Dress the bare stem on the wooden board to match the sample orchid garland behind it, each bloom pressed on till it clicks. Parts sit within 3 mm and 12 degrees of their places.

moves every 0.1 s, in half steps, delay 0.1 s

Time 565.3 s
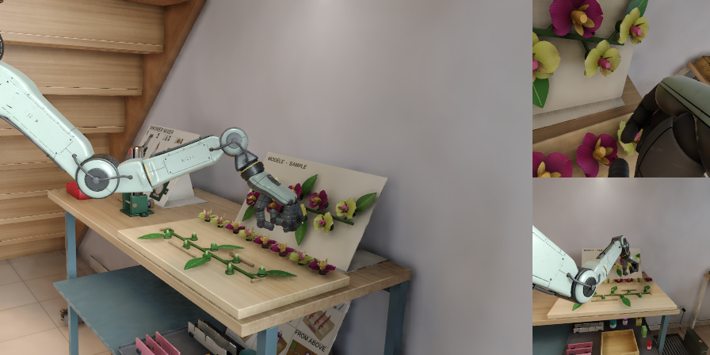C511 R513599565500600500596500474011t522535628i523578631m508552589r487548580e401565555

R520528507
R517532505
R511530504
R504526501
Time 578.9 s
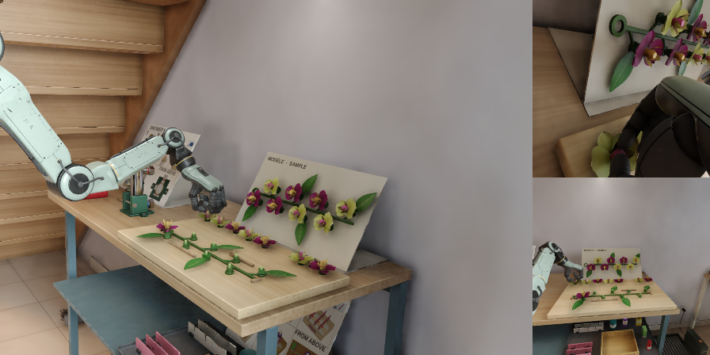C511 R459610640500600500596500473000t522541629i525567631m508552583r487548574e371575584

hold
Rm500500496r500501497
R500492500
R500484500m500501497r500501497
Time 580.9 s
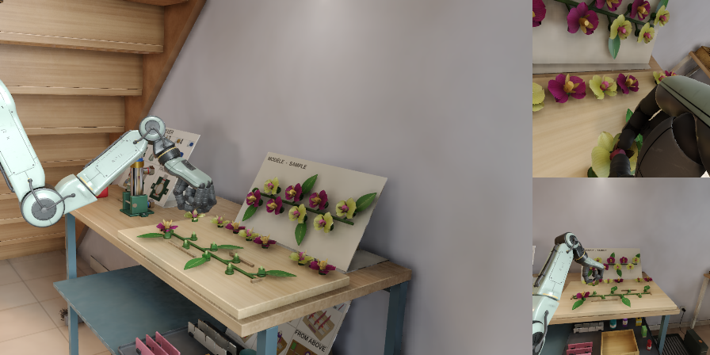C511 R455597592500600501596500473001t522541629i525567631m508554575r487551567e362586560

hold
hold
R500514502498498500500
R500528502500496500500
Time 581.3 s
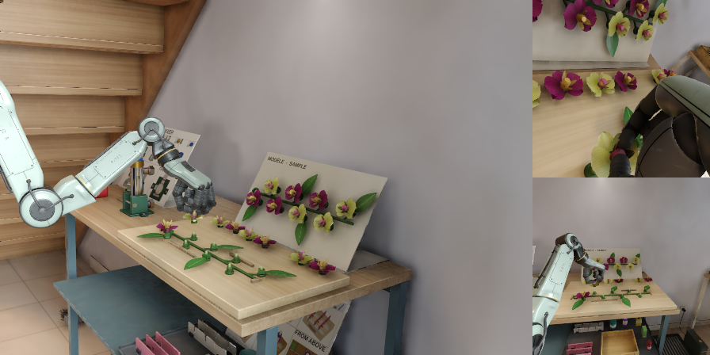C511 R455598591500600500596500473001t522541629i525567631m508554575r487551567e361586559

R498528502500496500500
R498522500
R500516500
R500512500
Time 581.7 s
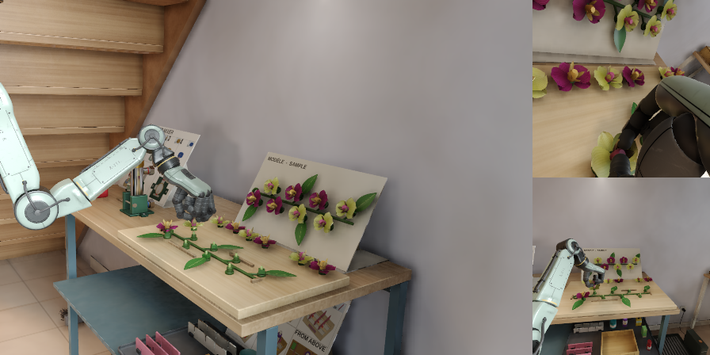C511 R455603591500600499597500475001t522541629i525567631m508554575r487551567e359587558

R500510500
R500510500
R500512500
R498516498
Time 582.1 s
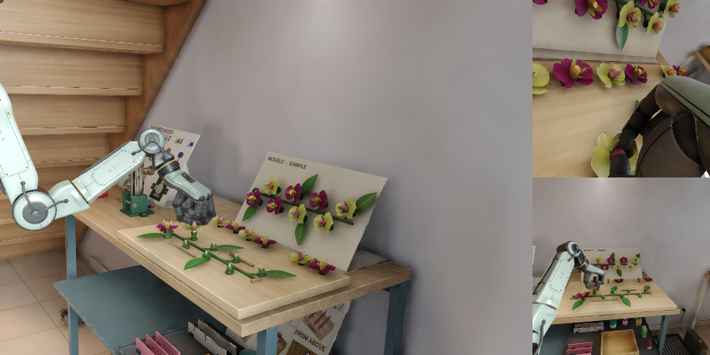C511 R455606591500600500597500475001t522541629i525567631m508554575r487551567e358588557

R498518498
R498522498
R498522498500500502500
R498518500
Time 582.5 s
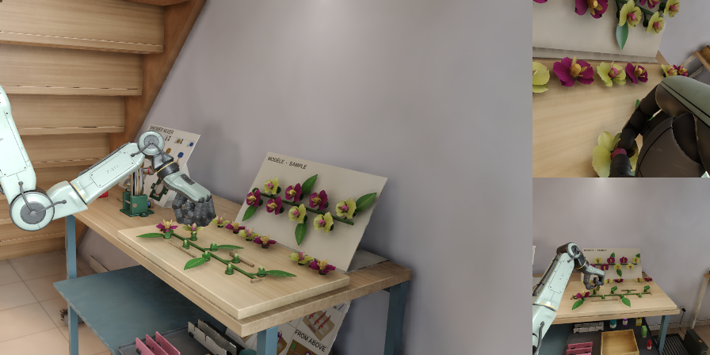C511 R455607591501600500597499475001t522540628i525567629m508554575r487551567e357588557

R498508500
R498500500
R500498500
hold
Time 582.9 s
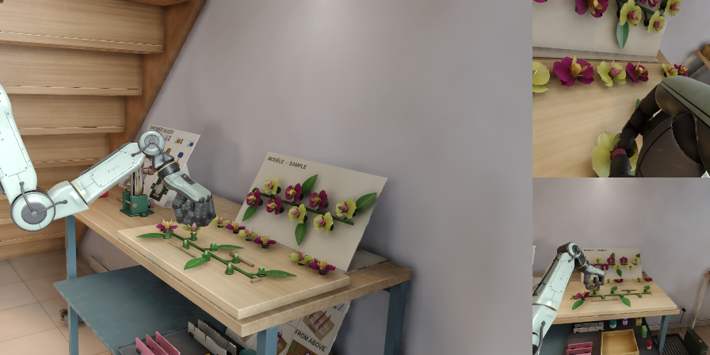C511 R455606591500600500597500475001t522540629i525567630m508554575r487551567e357588557

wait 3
Rt500504498i500497499
Rt500501500i500499500
Rt500499500i500501500
hold
Rt500498500i500502500
Rt500498500i500502500
Rt500494500i499505500m500500501r500500501
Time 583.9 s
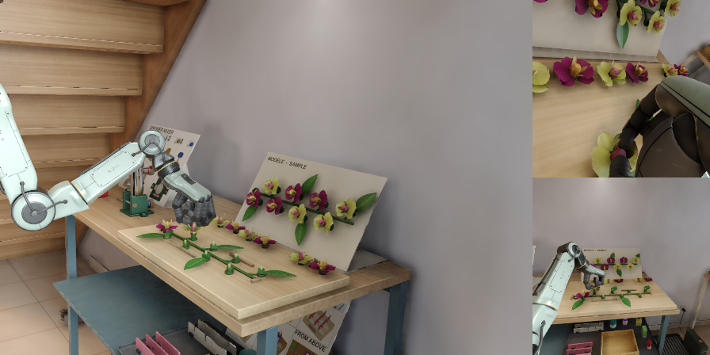C511 R455606591500600500597500475004t522539629i525569631m508554575r487551567e357588557

Rt500495500i499507500m500499506r500498506
Rt500498500i499506500m500499507r500497508
Rt500501500m500500507r500497508
R500496500m500500507r500499506
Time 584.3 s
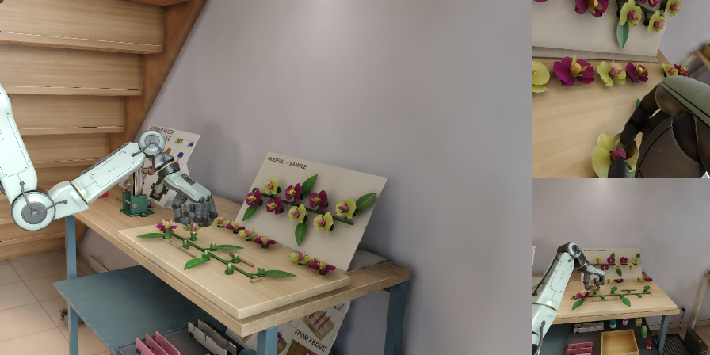C511 R455606591500600500597500475011t522535629i524576630m508553582r487549574e357588557

R500490500t500501500m500499506r500500504
R500480500m500499505
R500472500
R505470505t500499500i500501500r500500501
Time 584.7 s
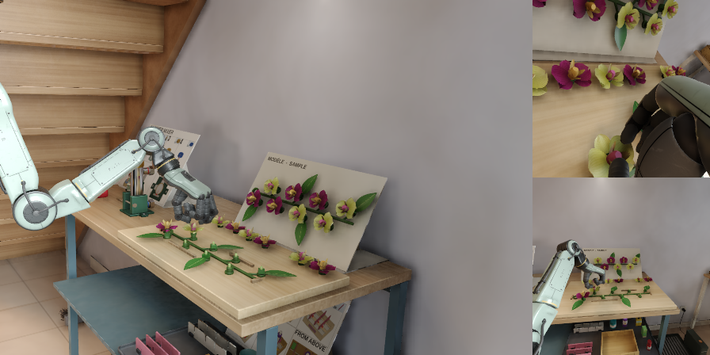C511 R455603591500600500597500475010t522536629i523577631m508552589r487548579e358588557

R515474514
R527484523
R541494533
R555498545500502500500
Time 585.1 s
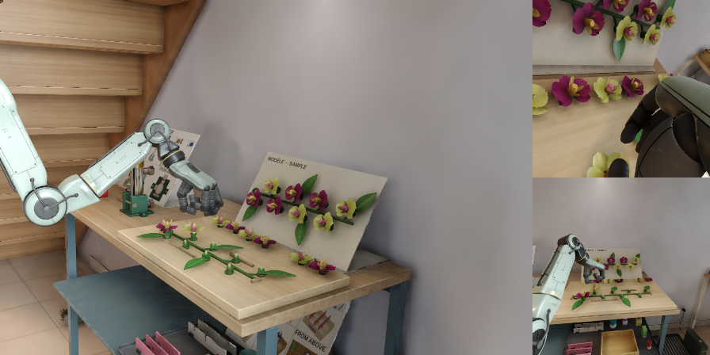C511 R459599595500600500597500475011t522535629i523577631m508552590r487548580e363586561

R567500555
R567500555
R560500548
R546500538
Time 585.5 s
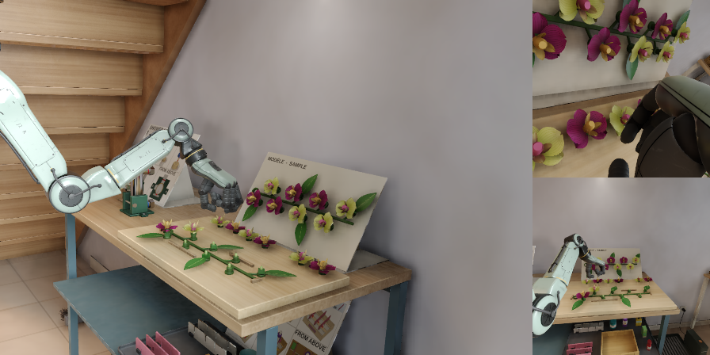C511 R473599606499600500597501474011t522535629i523578631m508552590r487548580e375579569

R531502527
R517502515
R507500505
hold
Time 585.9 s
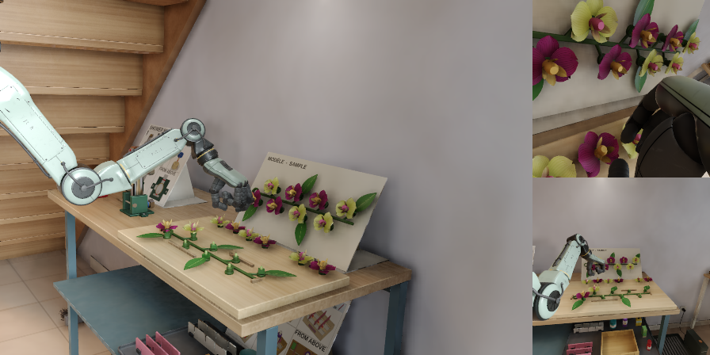C511 R479599611499600500597500474011t522535629i523578631m508552590r487548580e381574573

hold
R500500500500502500500
hold
hold
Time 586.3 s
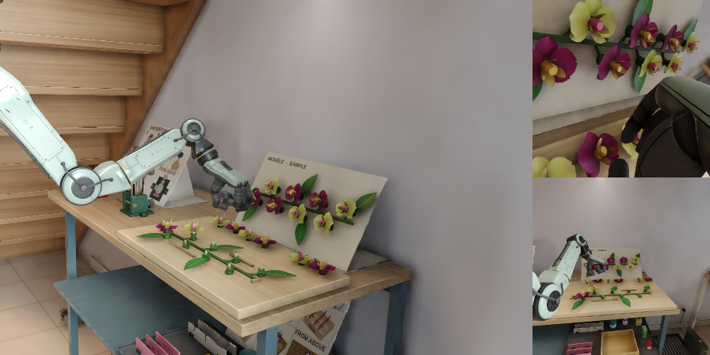C511 R479599611500600500596500473011t522535629i523578631m508552590r487548580e381574573

R511514502
R521526502
R521532502
R515532503
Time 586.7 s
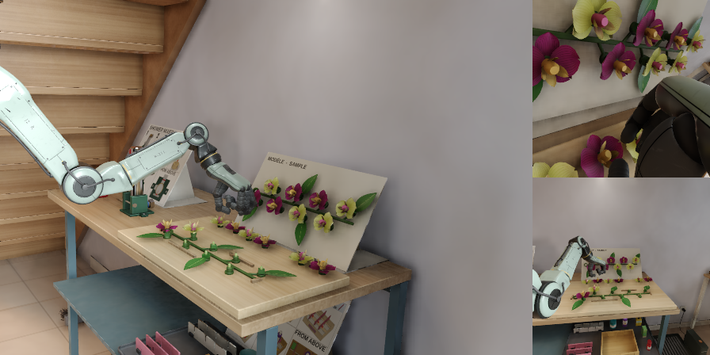C511 R482603611499600500596500473011t522535629i523578631m508552590r487548580e382574573

R507528503
R502522500
R500516500
R500512500
